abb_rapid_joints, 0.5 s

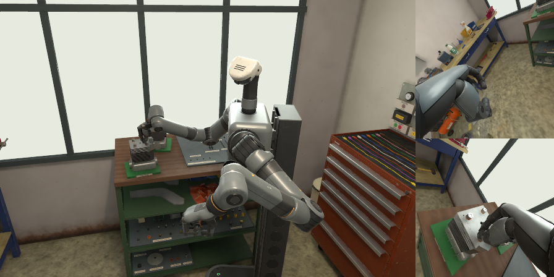R joints 26 32 -19 110 4 -108 61, 584 -290 197, -2 -7 -100, 77 -63 3, 0, tips 23 43 123, 24 54 125, 6 44 73, -13 40 65. L joints -48 36 78 139 98 -93 -20, 218 513 283, 0 0 -100, -98 19 0, 10, tips 18 -28 107, 26 -65 109, 6 -44 75, -13 -40 67. Torso joints 727. Camera 150 1247 957, 5 -90 -43, -100 -7 2
T_ROB_R: MoveAbsJ [25.9,32.3,-19.5,110.4,4.0,-107.8,60.7], vmax, fine, tool0;
T_ROB_R: g_MoveTo 0.0;
T_ROB_R: Set_thumb [22.9,43.2,122.7];
T_ROB_R: Set_index [24.1,53.5,124.5];
T_ROB_R: Set_middle [5.6,43.7,73.0];
T_ROB_R: Set_ring [-13.2,40.4,65.1];
T_ROB_L: MoveAbsJ [-47.6,36.1,77.8,138.8,98.0,-92.6,-19.8], vmax, fine, tool0;
T_ROB_L: g_MoveTo 10.1;
T_ROB_L: Set_thumb [17.6,-27.8,107.4];
T_ROB_L: Set_index [25.6,-65.0,109.0];
T_ROB_L: Set_middle [5.6,-43.8,74.6];
T_ROB_L: Set_ring [-13.1,-40.3,66.7];
Set_torso [727.2];

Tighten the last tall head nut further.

T_ROB_R: MoveAbsJ [25.8,32.4,-19.3,110.7,4.0,-107.9,60.5], vmax, fine, tool0;
T_ROB_R: Set_thumb [21.2,68.6,107.5];
T_ROB_R: Set_index [22.0,26.2,107.5];
T_ROB_R: Set_middle [5.6,43.7,67.2];
T_ROB_R: Set_ring [-13.2,40.3,59.4];
T_ROB_L: MoveAbsJ [-47.6,35.9,77.9,139.1,98.1,-92.6,-19.7], vmax, fine, tool0;
T_ROB_L: g_MoveTo 10.3;
T_ROB_L: Set_thumb [17.6,-27.6,107.5];
T_ROB_L: Set_index [25.4,-65.1,108.7];
T_ROB_L: Set_middle [5.6,-43.9,74.2];
T_ROB_L: Set_ring [-13.1,-40.2,66.8];
